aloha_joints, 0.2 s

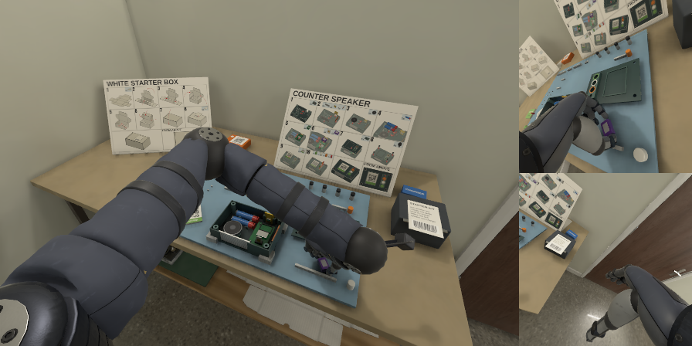R joints -11 130 22 114 104 -51 43, 500 -305 312, 0 0 -100, 100 0 0, 96, tips 15 -12 123, 21 106 124, 4 106 125, -13 107 122, -28 104 102. L joints 89 22 -109 109 55 -98 133, 501 99 27, 0 0 -100, -73 -68 0, 20, tips 15 -22 124, 15 -72 126, 6 -44 74, -10 -40 66, -21 -39 60. Torso joints 632. Base. Head 33 37. Camera 123 47 558, 67 43 -60, 54 -84 0
[1.554, 0.385, -1.903, 1.894, 0.967, -1.702, 2.328, 0.21, 0.015, -0.022, 0.124, 0.015, -0.072, 0.126, 0.006, -0.044, 0.074, -0.010, -0.040, 0.066, -0.021, -0.039, 0.060, -0.184, 2.267, 0.385, 1.994, 1.821, -0.897, 0.754, 1.00, 0.015, -0.012, 0.123, 0.021, 0.106, 0.124, 0.004, 0.106, 0.125, -0.013, 0.107, 0.122, -0.028, 0.104, 0.102, 0.632, 0.000, 0.000, 0.000, 0.575, 0.645]

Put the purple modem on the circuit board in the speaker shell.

[1.555, 0.384, -1.903, 1.895, 0.967, -1.702, 2.328, 0.16, 0.015, -0.027, 0.124, 0.015, -0.066, 0.126, 0.006, -0.044, 0.073, -0.010, -0.040, 0.066, -0.021, -0.039, 0.059, -0.184, 2.267, 0.385, 1.995, 1.821, -0.898, 0.754, 1.00, 0.015, -0.012, 0.123, 0.021, 0.106, 0.124, 0.004, 0.106, 0.125, -0.013, 0.107, 0.122, -0.028, 0.104, 0.102, 0.632, 0.000, 0.000, 0.000, 0.573, 0.645]
